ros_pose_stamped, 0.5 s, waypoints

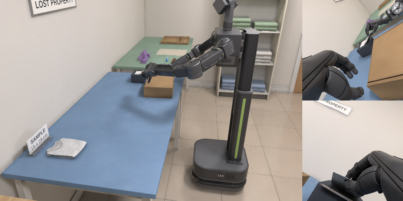R 672 -195 105, 79 35 -50, 53 1 85, 0, tips 13 34 104, 20 42 105, 5 43 104, -9 36 47, -18 35 43. L 588 179 157, 20 -31 -93, -50 78 -37, 26, tips 13 -20 104, 20 -59 105, 5 -59 105, -9 -34 55, -18 -33 50. Base. Camera 227 1909 821, 17 -89 -42, -98 -19 -1
right_pose: {position: {x: 0.6722, y: -0.1953, z: 0.1054}, orientation: {x: 0.546, y: 0.672, z: 0.446, w: 0.227}}
right_gripper: {position: 0.0000}
right_thumb: {thumb_x: 0.0128, thumb_y: 0.0337, thumb_z: 0.1040}
right_index: {index_x: 0.0198, index_y: 0.0419, index_z: 0.1049}
right_middle: {middle_x: 0.0051, middle_y: 0.0427, middle_z: 0.1044}
right_ring: {ring_x: -0.0087, ring_y: 0.0357, ring_z: 0.0472}
right_little: {little_x: -0.0182, little_y: 0.0349, little_z: 0.0431}
left_pose: {position: {x: 0.5876, y: 0.1792, z: 0.1570}, orientation: {x: -0.274, y: 0.943, z: -0.182, w: 0.054}}
left_gripper: {position: 0.0264}
left_thumb: {thumb_x: 0.0129, thumb_y: -0.0200, thumb_z: 0.1045}
left_index: {index_x: 0.0196, index_y: -0.0591, index_z: 0.1055}
left_middle: {middle_x: 0.0050, middle_y: -0.0589, middle_z: 0.1050}
left_ring: {ring_x: -0.0085, ring_y: -0.0340, ring_z: 0.0551}
left_little: {little_x: -0.0180, little_y: -0.0329, little_z: 0.0498}
base: {forward: 0.0000, left: 0.0000, turn_left: 0.000}

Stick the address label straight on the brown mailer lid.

right_pose: {position: {x: 0.6755, y: -0.1957, z: 0.1198}, orientation: {x: 0.546, y: 0.672, z: 0.446, w: 0.227}}
right_thumb: {thumb_x: 0.0141, thumb_y: 0.0459, thumb_z: 0.0994}
right_index: {index_x: 0.0180, index_y: 0.0355, index_z: 0.1023}
right_middle: {middle_x: 0.0044, middle_y: 0.0370, middle_z: 0.1011}
right_ring: {ring_x: -0.0080, ring_y: 0.0342, ring_z: 0.0476}
right_little: {little_x: -0.0176, little_y: 0.0339, little_z: 0.0439}
left_pose: {position: {x: 0.5871, y: 0.1790, z: 0.1573}, orientation: {x: -0.274, y: 0.943, z: -0.182, w: 0.054}}
left_gripper: {position: 0.0265}
left_thumb: {thumb_x: 0.0137, thumb_y: -0.0192, thumb_z: 0.1045}
left_index: {index_x: 0.0196, index_y: -0.0589, index_z: 0.1054}
left_middle: {middle_x: 0.0050, middle_y: -0.0593, middle_z: 0.1049}
left_ring: {ring_x: -0.0086, ring_y: -0.0340, ring_z: 0.0553}
left_little: {little_x: -0.0175, little_y: -0.0333, little_z: 0.0490}
base: {forward: 0.0001, left: 0.0003, turn_left: 0.000}
